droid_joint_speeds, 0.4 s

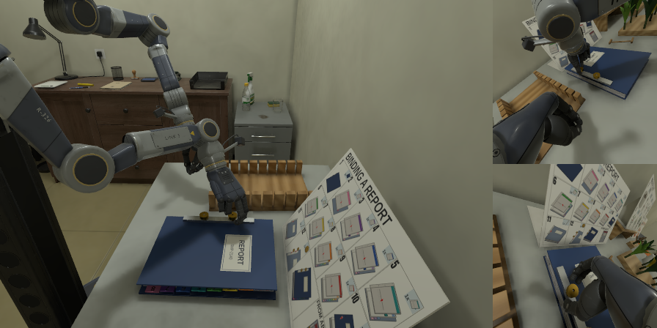R joints -20 31 -29 55 -22 -90 101, 511 -44 61, 0 0 -100, 57 -82 0, 37, tips 15 21 124, 24 72 125, 6 73 125, -10 42 57, -22 41 51. L joints 59 76 -138 101 42 -13 51, 370 145 98, -21 -21 -96, -85 52 7, 0, tips 15 -42 124, 22 -51 126, 4 -49 125, -12 -51 122, -28 -53 109. Torso joints 680. Base. Camera 519 -671 561, 4 88 -48, 100 -4 1

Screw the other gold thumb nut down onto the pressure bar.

[0.80, -0.59, -0.30, 0.77, 0.19, 1.13, -2.07, 0.56, 0.000, 0.000, 0.000, 0.000, 0.000, 0.000, 0.000, -0.004, 0.000, 0.000, -0.003, 0.013, 0.001, -0.002, 0.011, -0.01, 0.00, -0.01, -0.01, 0.01, 0.01, 0.00, 1.00, 0.000, 0.000, 0.000, 0.000, 0.000, 0.000, 0.000, 0.000, 0.000, 0.000, 0.000, 0.000, 0.000, 0.000, 0.000, 0.001, 0.000, 0.000, 0.000]
